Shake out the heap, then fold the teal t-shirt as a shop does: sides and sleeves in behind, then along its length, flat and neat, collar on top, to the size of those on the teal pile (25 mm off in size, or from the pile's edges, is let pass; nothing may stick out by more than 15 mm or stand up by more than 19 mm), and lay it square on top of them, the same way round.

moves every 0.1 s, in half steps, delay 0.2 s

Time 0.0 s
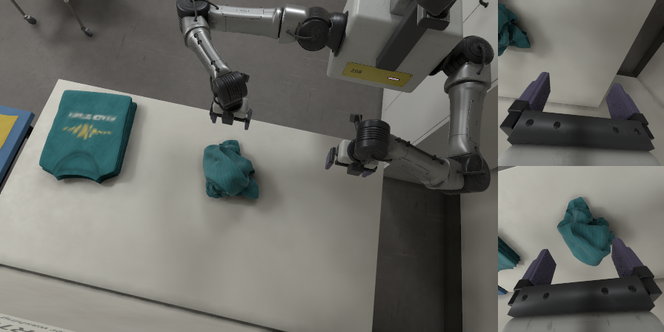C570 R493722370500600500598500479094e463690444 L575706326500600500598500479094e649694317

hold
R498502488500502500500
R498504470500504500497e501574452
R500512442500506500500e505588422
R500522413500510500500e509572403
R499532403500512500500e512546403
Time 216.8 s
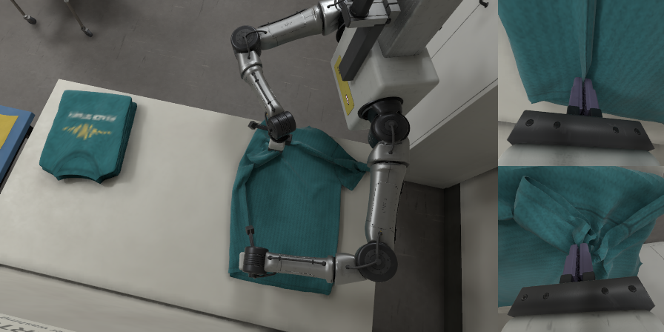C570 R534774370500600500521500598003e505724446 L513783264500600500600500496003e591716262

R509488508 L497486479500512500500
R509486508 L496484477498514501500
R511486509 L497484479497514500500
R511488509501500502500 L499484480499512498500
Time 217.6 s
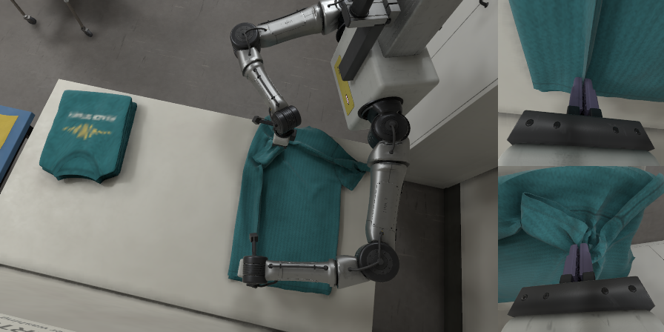C570 R538770373499600500521500598003e504722448 L512778257500600500598500481002e592714262

R501500502
hold
hold
hold
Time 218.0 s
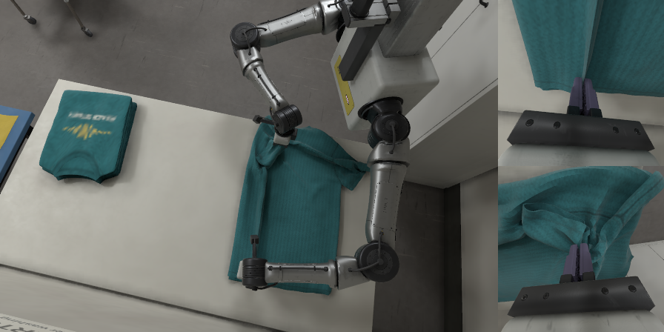C570 R538769373499600500521500598003e504722448 L512777256500600500598500479002e591714262

hold
R502502496504502499500 L502502499500500503500
R505506490509502498500 L500502500502500509500
R511510485515500495500 L500504500503500516500
R514512483519500494500 L500506500504500520500
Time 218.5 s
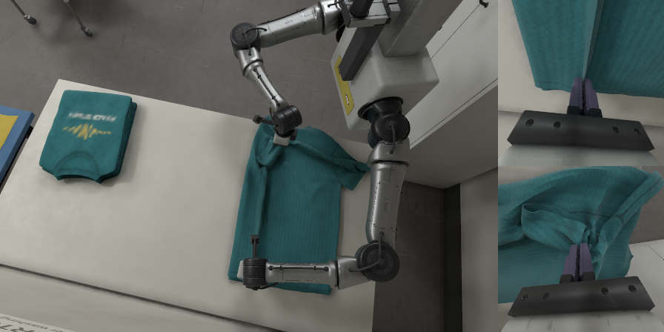C570 R538769373500600502522498598003e505722447 L512777256499600500598501479002e592714262

R513512481520500496500 L500508500504500520500
R508514485520500496500 L500508500505500522500
R504514489522500495500 L498506501505500522500
R502514490522500495500 L500506500505500522500
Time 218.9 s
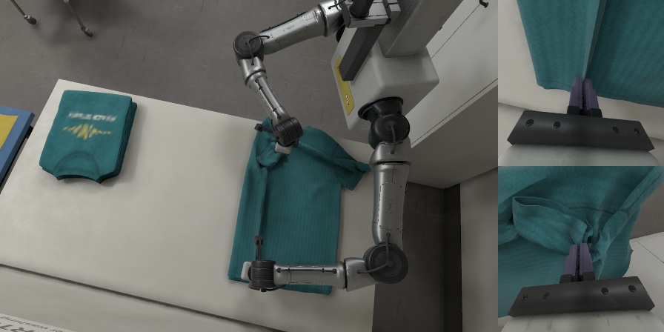C570 R541772369503599516521484596003e507722439 L511779256485599503597515479002e597714261

R501512492520500496500 L500506500504500523500
R500512494520500496500 L500506500504500523500
R502512496522500495500 L500506500505500522500
R502514496522500495500e517492462 L500506500505500522500
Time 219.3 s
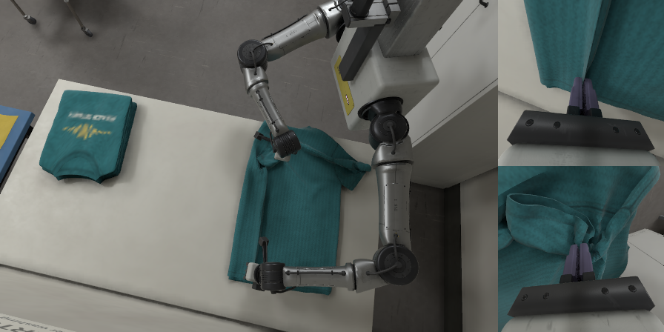C570 R541775368507595529521470593003e511723431 L511780256471595506593530480002e603713260

R500512497520500496500e514482467 L500504500504500520500
R499508498516500497500e512486474 L500504500504500517500
R499506498512500498500e510494481 L498504501502500512500
R500504500507500499500 L500502500501500507500
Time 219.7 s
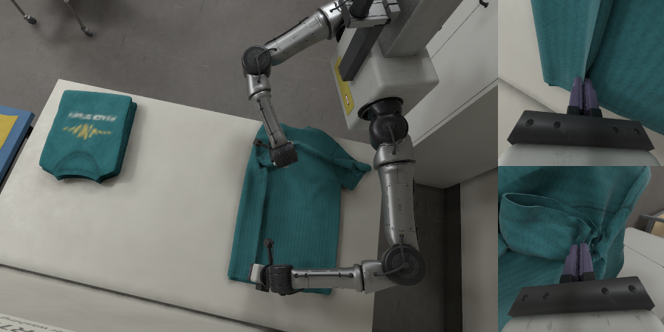C570 R541778367510589545519454587003e514722424 L511781256455589509587546481002e608713260

R500502500
hold
hold
hold
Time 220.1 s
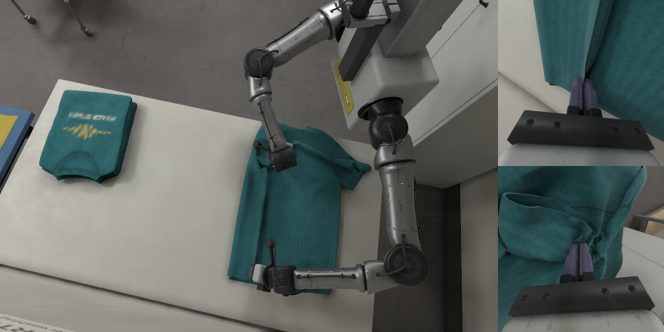C570 R541778367511587549519450585003e515721421 L511781256451587510585550482002e610712260

R500500500500500500515 L498498501500500500515
hold
L500498500
hold
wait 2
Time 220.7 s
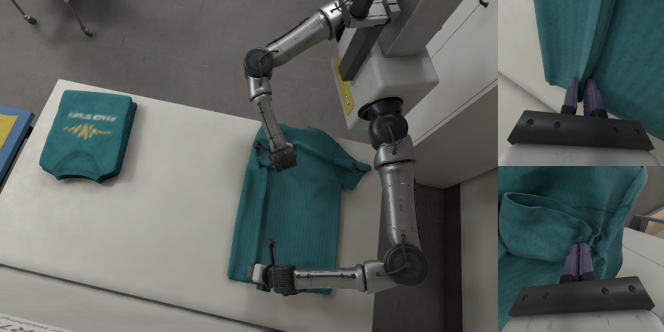C570 R541778367511587549519450585003e515721421 L511781256451587510585550482017e610712260

hold
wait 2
R498486491 L509484498500500500505
R496470483500500500497 L519468497500500500507
R496458477494500502500 L530454492499500496500
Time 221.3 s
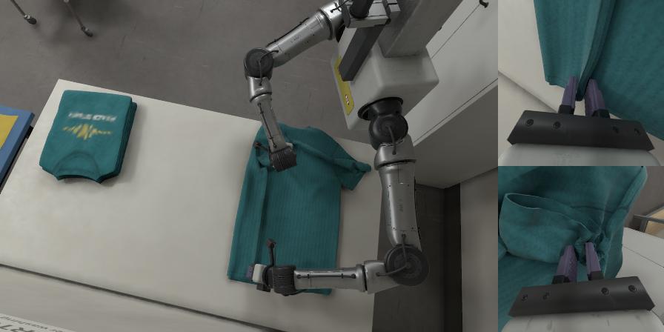C570 R541778367511587549519450585018e515721421 L511781256451587510585550482017e610712260

R497454479487500503500 L539446490498500488512
R497462487480500504508 L542450491496502480500
R498472494473500505500 L542460493495502473511
R499478498468500506500 L540466495495500470500
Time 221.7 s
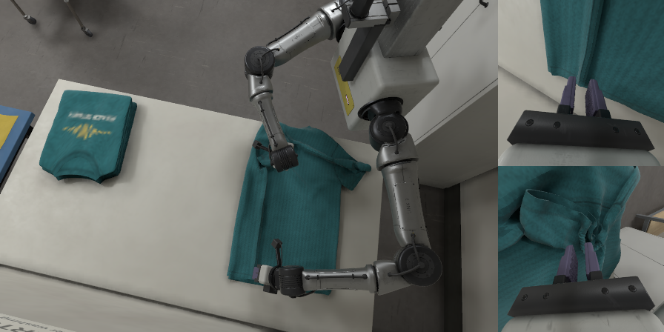C570 R541770362510589545519454587015e515717420 L517772255454589509587546481024e616709260

R500482500470500508497 L540470495494500468505
R500486503471500506500 L537474494493500467500
R501488504471500506495 L536478496494500468504
R501492507471500506505e481494542 L527486498495500470500
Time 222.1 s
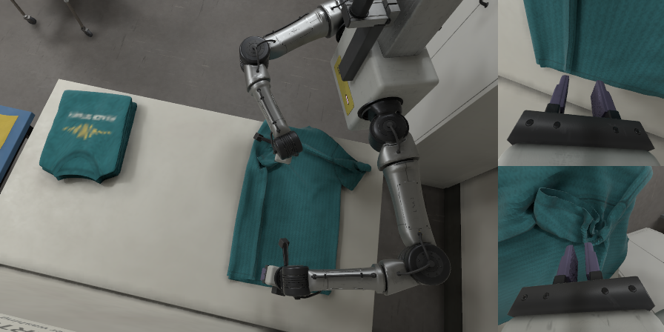C570 R540765362505597525521475594016e511714427 L526764253474596506594527479040e619707260

R501496510475500505500 L523494499496500474500
R502498509484498503500 L516496500496500483500
R502500506490498501500 L510498499497500490500
R501500502496500501500
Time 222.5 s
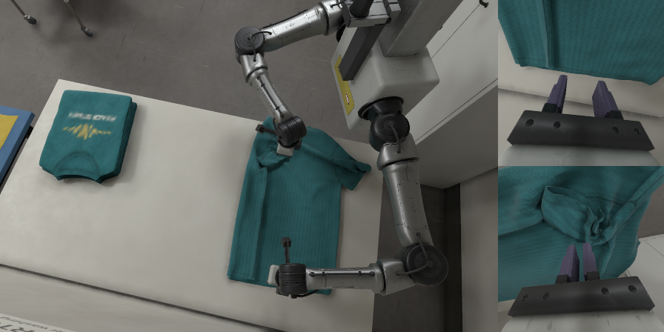C570 R540763363501600505522495598011e507713436 L533761252495600502598506479044e616707260

L500500500500500497505
hold
hold
hold
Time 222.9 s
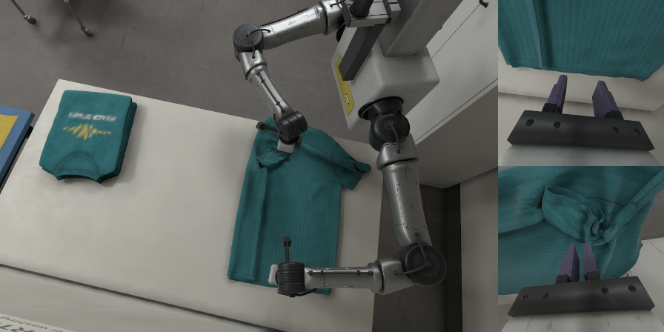C570 R541763364500600500521500598011e506713438 L534761252500600500598500479044e615707260

L500502500500500500505
L500500500500500500496
L500500500
hold
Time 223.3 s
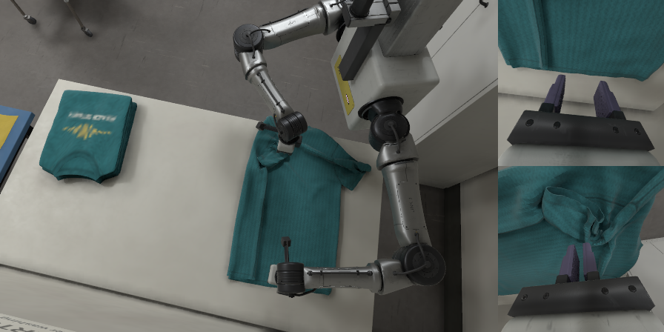C570 R541763364500600501521500598011e506713438 L534761252500600500598500479049e615707260

hold
R495504512500500500503
R488508526500500500513
R480518541
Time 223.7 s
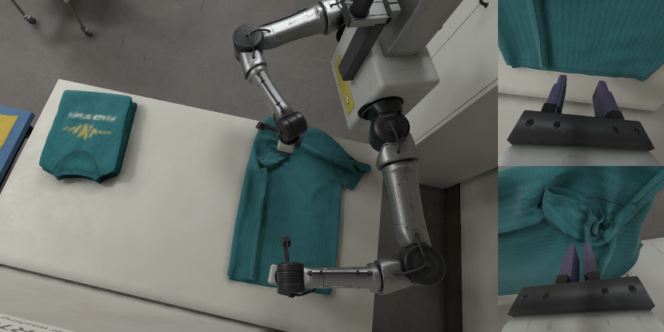C570 R541763364500600501521499598011e506713438 L534761252500600500598500479045e615707260

R476528546499500498518
R482538534
R491544518
R498548504
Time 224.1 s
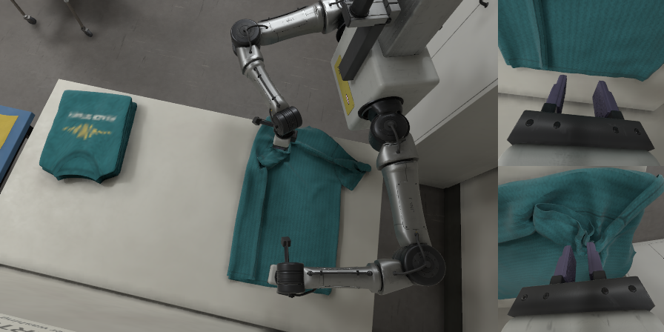C570 R537767371500600500521500598026e504716446 L534761252500600500598500479045e615707260

R500546500
R500536500
R498522501
R500510500
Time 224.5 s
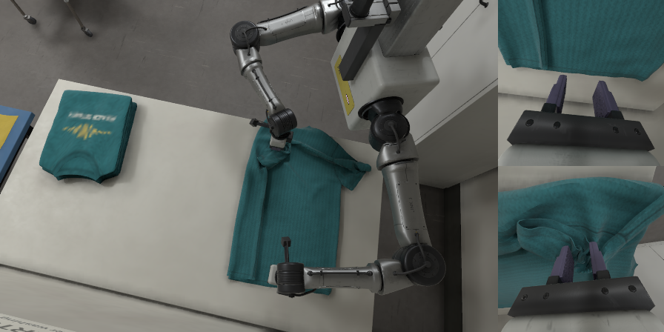C570 R536777373501600500521500598029e504721449 L534761252500600500598500479045e615707260

hold
R500500500
hold
R500500500500500500493
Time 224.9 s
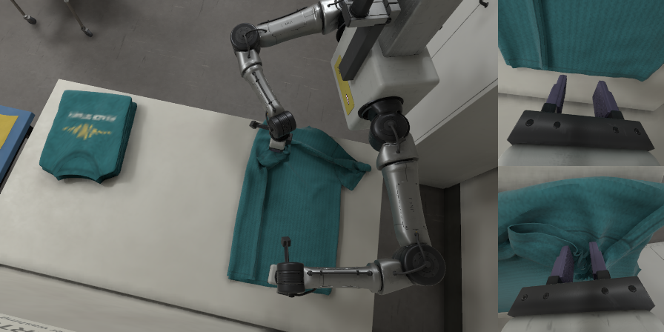C570 R536780373501600500521500598029e505723448 L534761252500600500598500479045e615707260

R500500500
hold
R500500500500500500504
R500500500500500500508
hold
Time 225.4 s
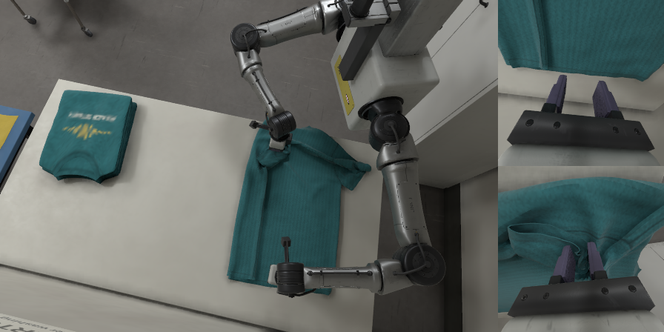C570 R536780373501600500521500598022e505723449 L534761252500600500598500479045e615707260

R500500500500500500493
hold
hold
hold
hold
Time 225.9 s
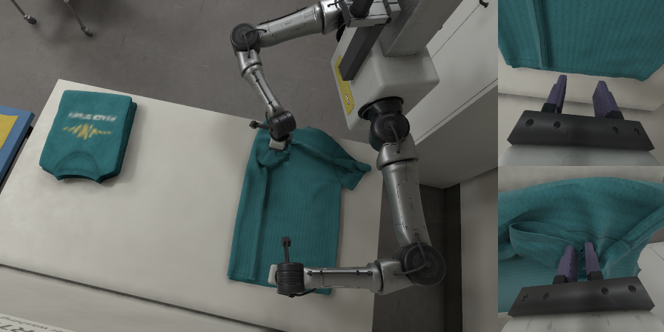C570 R536780373501600500521500598015e505723449 L534761252500600500598500479045e615707260

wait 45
R500500500500500500494
hold
hold
hold
R500500500500500500497
hold
hold
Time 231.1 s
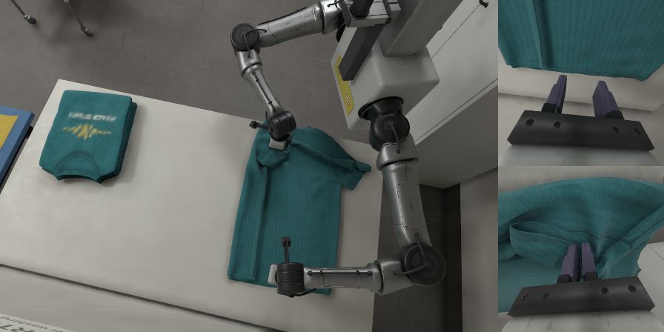C570 R536780373501600500521500598008e505723449 L534761252500600500598500479045e615707260

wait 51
R502492499
R502482499
R504468499
R506458498501500502500
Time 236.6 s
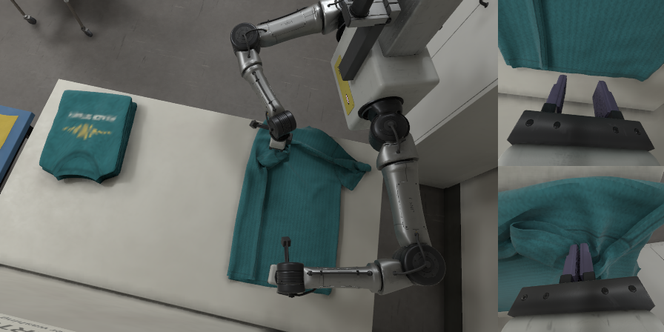C570 R536779373501600500521500598003e504723448 L534761252500600500598500479045e615707260

R509452495
R508450494
R508450494
R508454494
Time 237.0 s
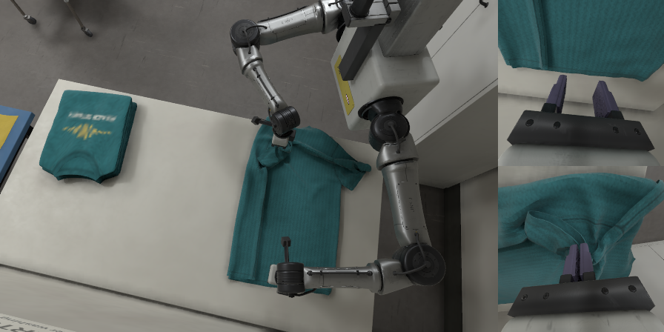C570 R537771373500600500521500598003e504718447 L534761253500600500598500479045e615707260

R506458492e501472489
R506464492e499470493
R503474495e500482494
R502484496e500492497
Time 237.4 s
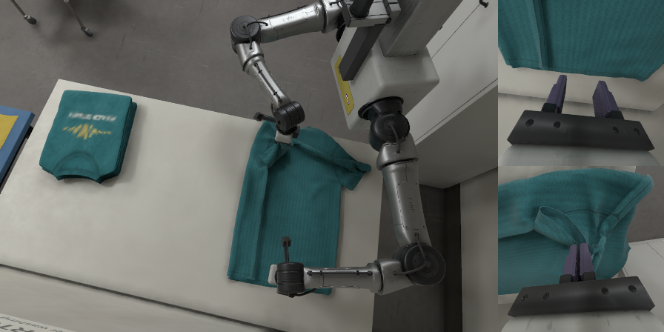C570 R539761371500600500521500598003e504712445 L534761253500600500598500479045e615707260

R500492497
hold
hold
hold
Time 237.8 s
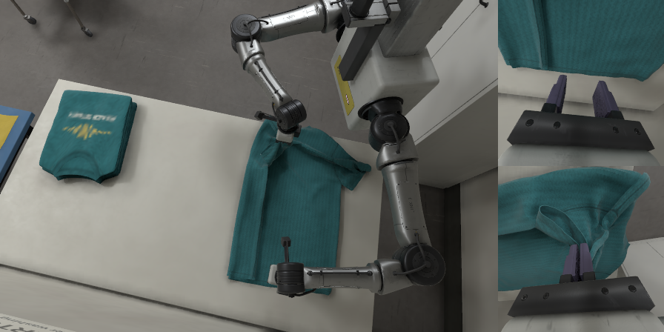C570 R539757370500600500521500598003e504709444 L534761252500600500598500479045e615707260

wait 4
R507502499500500503500
R515506495501500507500
R523512491502500512500
R531518487503502513500
R531522487502500514500
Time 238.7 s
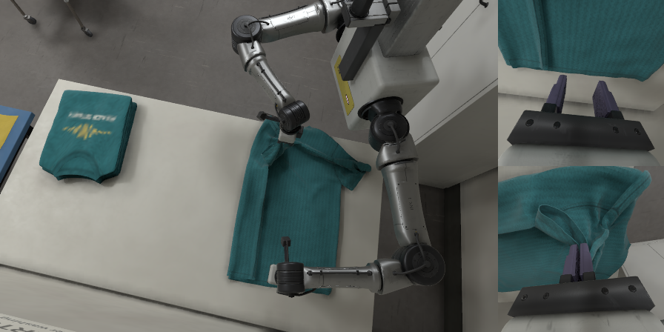C570 R541758370496600501521500598003e505709443 L534761253500600500598500479045e615707260

R528524489502500514500
R523526491503500513500
R521530490503500513500
R518534490503500513500
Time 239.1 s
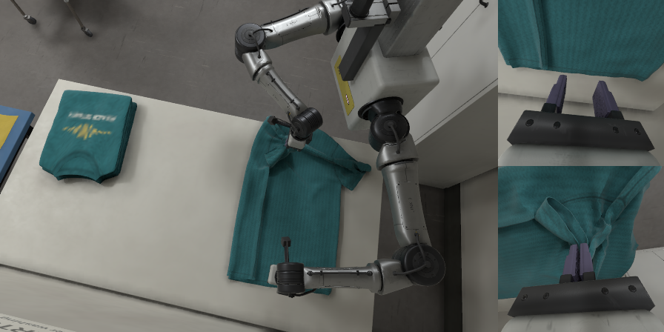C570 R547763367486599502522501598003e507709434 L534761252500600500598500479045e615707260

R516538491502500512500
R513538494502500512500
R509534495502500509500
R505524496502500506500
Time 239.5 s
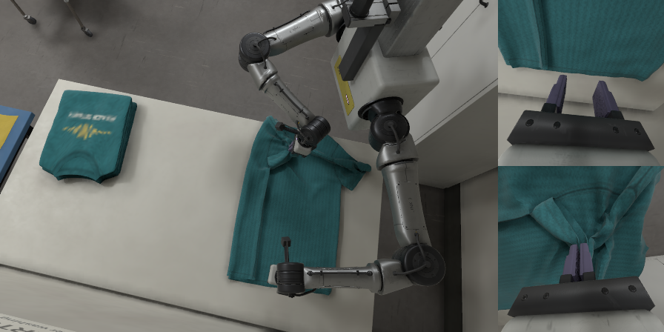C570 R551770365477597504521501598003e511711427 L534761252500600500598500479045e615707260

R503514497501500504500
R502506499
hold
hold
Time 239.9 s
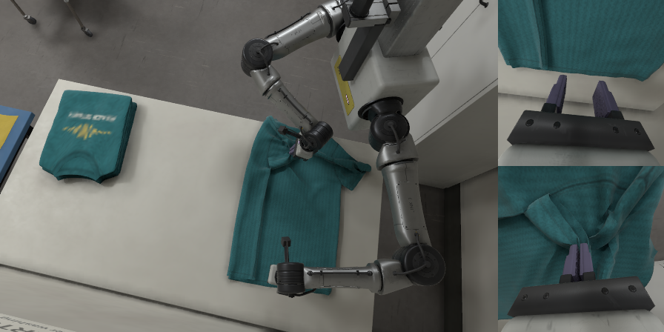C570 R552775365473596506521500598003e513713423 L534761252500600500598500479045e615707260

hold
R502502499
R505504496
R509506492
R514508488
R514510488
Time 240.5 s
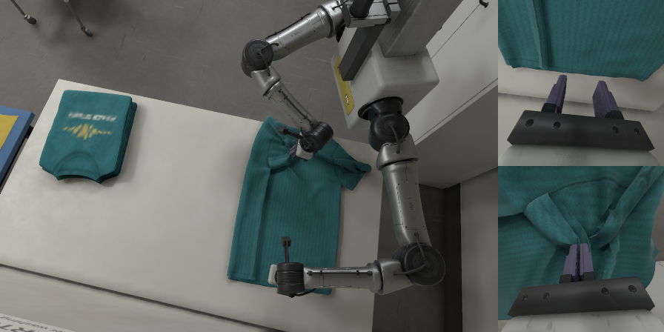C570 R552775364473596506522500598003e514713423 L534761253500600500598500479045e615707260

R512508490
R508504494
R505502496500500500517
hold
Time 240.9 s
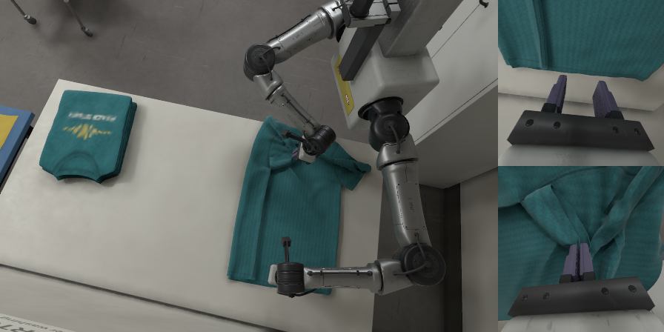C570 R555777362473596506522500598003e516715420 L534761252500600500598500479045e615707260

hold
R500500500
hold
hold
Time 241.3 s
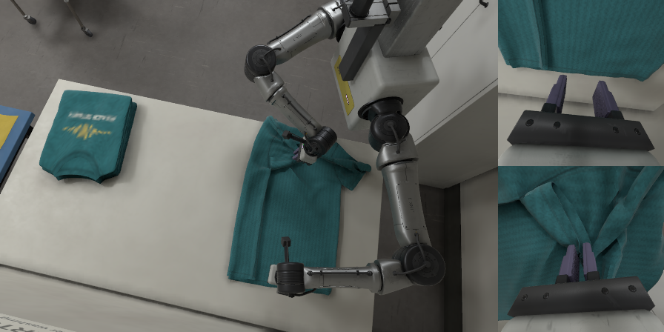C570 R556777361473596506522500598015e516715419 L534761252500600500598500479045e615707260

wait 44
R498500501500500500490
R488492510500500500490
R480486517500500500490
R488492510
R505504496500500500493
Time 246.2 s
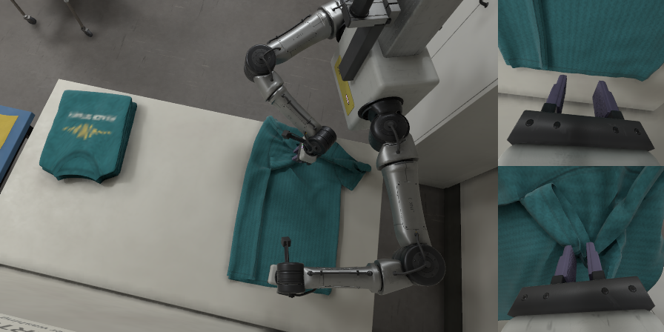C570 R555777362473596506522500598020e515714420 L534761252500600500598500479045e615707260

R514510488500500500495
R514508488500500500495
R508506494
R505504496500500500517
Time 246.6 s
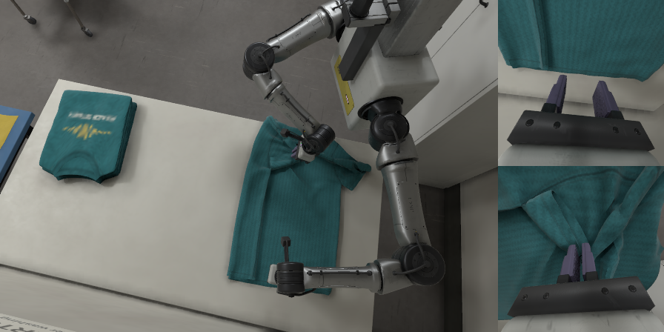C570 R555777362473596506522500598004e515714420 L534761252500600500598500479045e615707260

hold
hold
hold
hold
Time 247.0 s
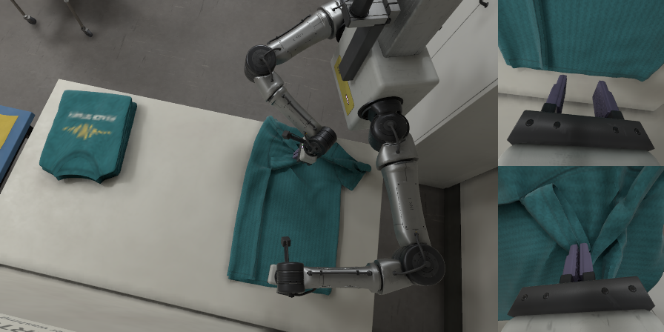C570 R556778361473596506522500598003e516715419 L534761253500600500598500479045e615707260

hold
hold
hold
hold
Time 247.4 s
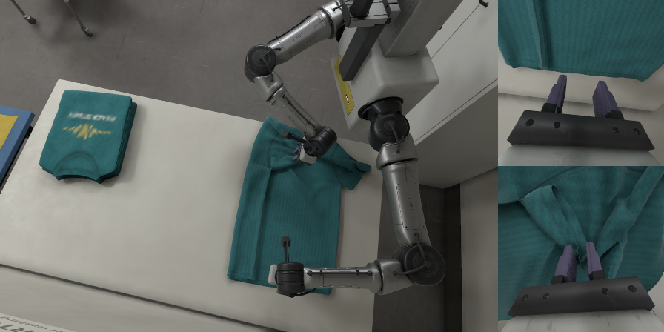C570 R556778361473596506522500598020e516715419 L534761252500600500598500479045e615707260

R507476499
R512452498500500497505
R510442497498498486500
R503444497496500474500
R490456501494500468500
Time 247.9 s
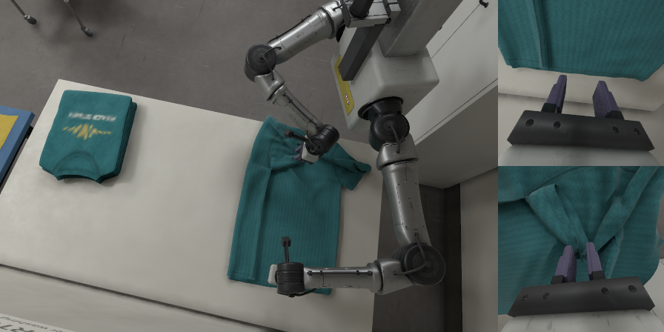C570 R557773361474596506521500598020e516713419 L534761253500600500598500479045e615707260

R480472501492500470505
R480488501495500478497
R484496500498500486500
R493500498499500493500
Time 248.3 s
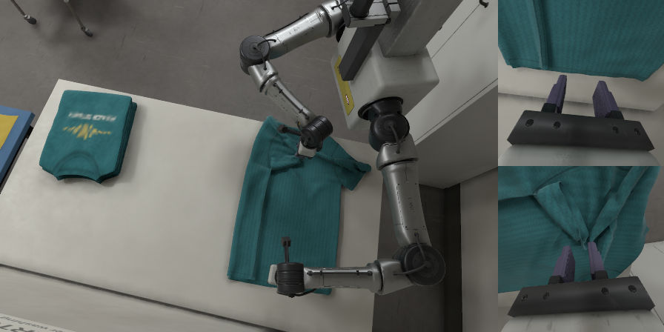C570 R556763361494600501521500598025e511713427 L534761253500600500598500479045e615707260

hold
hold
hold
hold
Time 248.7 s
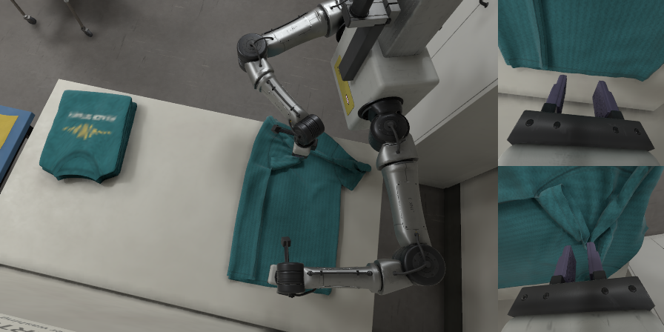C570 R554763361500600500521500598022e510715430 L534761252500600500598500479045e615707260

hold
R500508500500500500497
R501518502500500500489
R503532503
R504542505500500500490
R505546503
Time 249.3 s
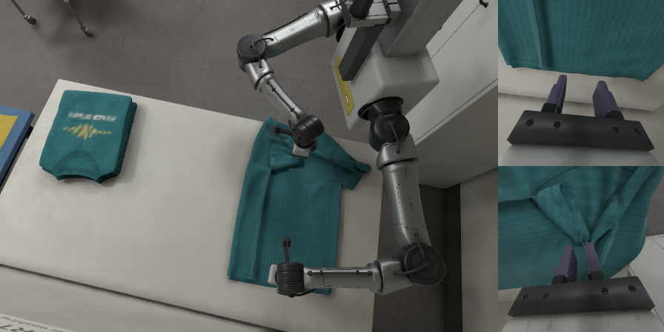C570 R554765361500600500521500598014e510716430 L534761252500600500598500479045e615707260

R510544499
R517542496498500501500
R523540493
R525534495
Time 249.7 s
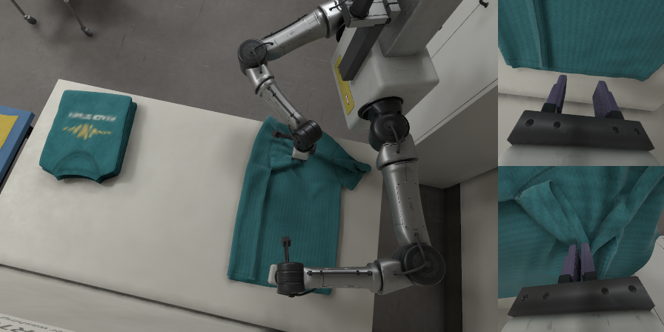C570 R555775361500600500521500598006e511721430 L534761253500600500598500479045e615707260

R520530496
R514522498
R509514498
hold
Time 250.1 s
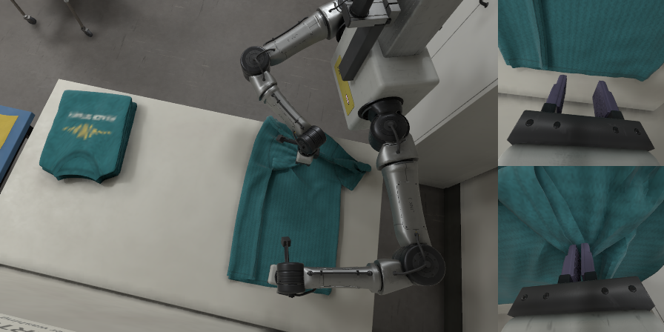C570 R560782360500600500521500598006e513726427 L534761252500600500598500479045e615707260

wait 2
R500500500
R500488500
R500470500502500499504
R498446501
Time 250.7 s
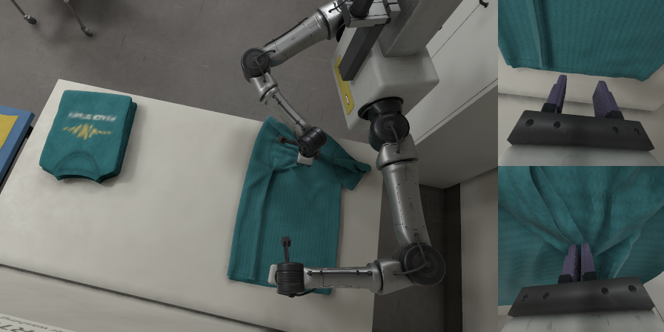C570 R561783360500600500521500598006e514727426 L534761252500600500598500479045e615707260

R496430501500500500513
R484432500
R477442501500500500504e488458510
R477460501e489468512
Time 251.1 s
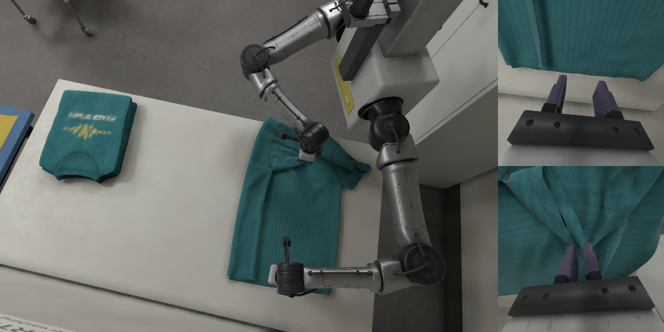C570 R561773360500600500521500598019e513722426 L534761252500600500598500479045e615707260

R484474500e494484508
R493488501
hold
hold
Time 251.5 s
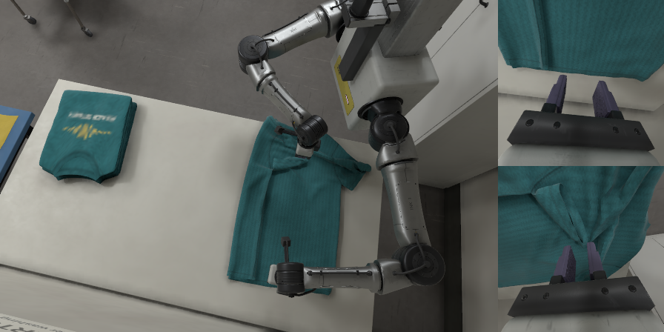C570 R556763360500600500521500598023e511716428 L534761253500600500598500479045e615707260

hold
L498500501
L496500501
L493500504500502500500 B500500502
L491500505 B500500504
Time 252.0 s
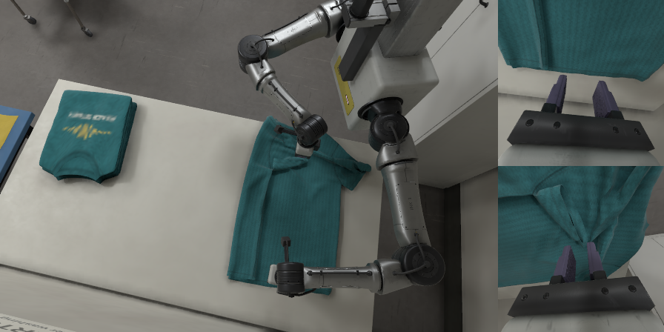C570 R556763360500600500521500598023e511715429 L534761253500600500598500479045e615708260

L488500505500502500500 B500500506
L485500507500502500500 B500500507
L482500510500504500500 B500500508
L478500511500504500500 B500500509
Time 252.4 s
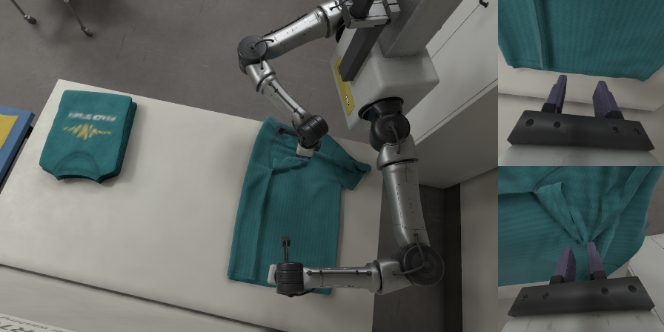C570 R557763360500600500520500598023e510715427 L534761253500600500598500479045e615708260

L475500511500504500500 B500500510
L474500512500504500500 B500500512
L470500515500506500500 B500500513
L469500516500506500500 B500500514
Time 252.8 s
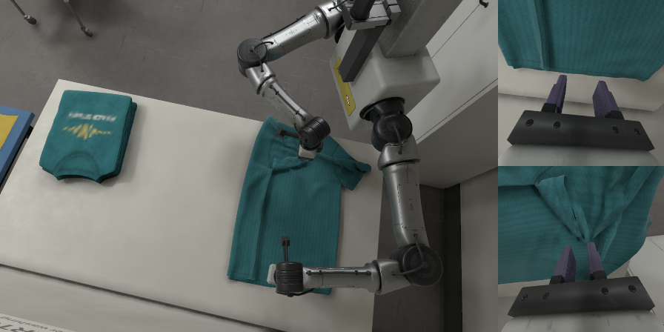C570 R558763358500600500517500599023e510715425 L533761253500600500598500478045e615709260

L466500519500506500500e470502499 B500500515
L463500518500506500500e466498500 B500500516
L462500520500508500500 B500500517
L460500521500508500500 B500500518
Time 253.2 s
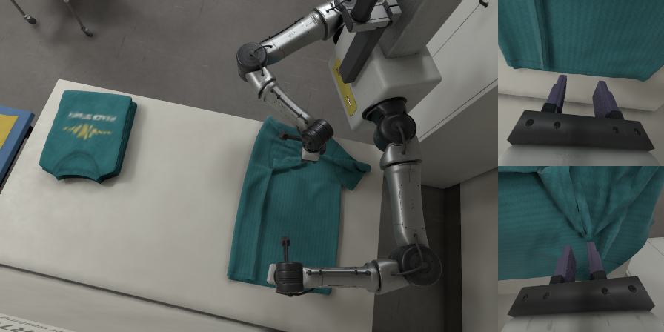C570 R561763356500600500513500599023e510715421 L533761253500600500598500478045e615711260

L459500522500508500500 B500500520
L454500523500508500500 B500500520
L453500525500508500500 B500500521
L451500526500508500500 B500500522
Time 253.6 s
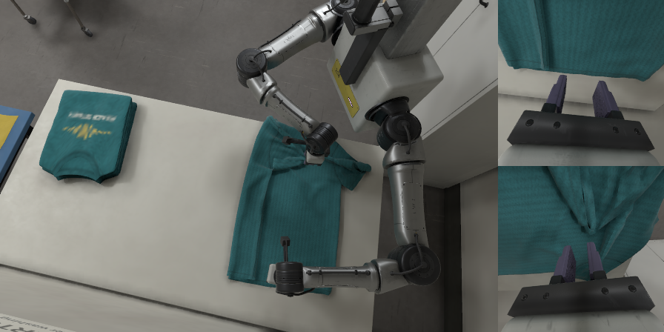C570 R564763353500600500507500600023e509715415 L533761253500600501598500478045e615711260

L451500526500508500500 B500500523
L448500526500510500500 B500500523
L447500527500510500500 B500500523
L447500527498510501500 B500500523
